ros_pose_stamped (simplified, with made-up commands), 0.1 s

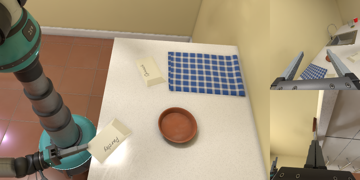R 250 -240 5, 92 40 1, 1 0 -100, 1. L 343 200 394, 71 -70 -7, -67 -63 -39, 80. Camera 448 -529 829, -4 56 -83, 100 9 1
right_pose: {position: {x: 0.2498, y: -0.2397, z: 0.0050}, orientation: {x: -0.591, y: 0.384, z: -0.389, w: 0.593}}
right_gripper: {position: 0.0007}
left_pose: {position: {x: 0.3428, y: 0.2000, z: 0.3940}, orientation: {x: 0.606, y: -0.410, z: 0.670, w: 0.127}}
left_gripper: {position: 0.0800}

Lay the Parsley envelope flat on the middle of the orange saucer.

right_pose: {position: {x: 0.2520, y: -0.2382, z: 0.0265}, orientation: {x: -0.592, y: 0.383, z: -0.389, w: 0.593}}
right_gripper: {position: 0.0000}
